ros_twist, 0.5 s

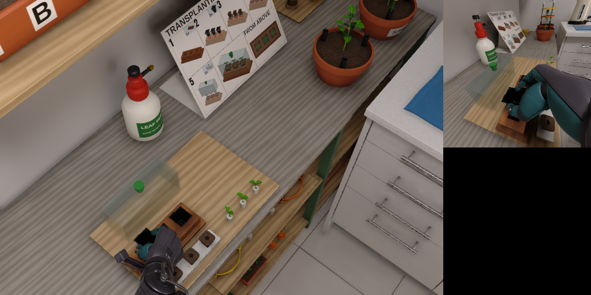R 798 -96 119, 65 -5 -76, -8 -100 0, 14, tips 15 23 122, 15 71 123, 7 33 76, -8 29 69, -17 31 61. Base. Camera 392 208 1240, 30 -46 -84, -83 -56 0

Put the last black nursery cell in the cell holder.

twist: {linear: {x: -0.006, y: 0.013, z: -0.026}, angular: {x: -0.01, y: -0.01, z: -0.03}}
gripper: {position: 0.000}
thumb: {thumb_x: 0.000, thumb_y: 0.000, thumb_z: 0.000}
index: {index_x: 0.000, index_y: 0.000, index_z: 0.000}
middle: {middle_x: 0.000, middle_y: 0.000, middle_z: 0.000}
ring: {ring_x: 0.000, ring_y: 0.000, ring_z: 0.000}
little: {little_x: 0.000, little_y: 0.000, little_z: 0.000}
cmd_vel: {linear: {x: 0.000, y: 0.000}, angular: {z: 0.000}}
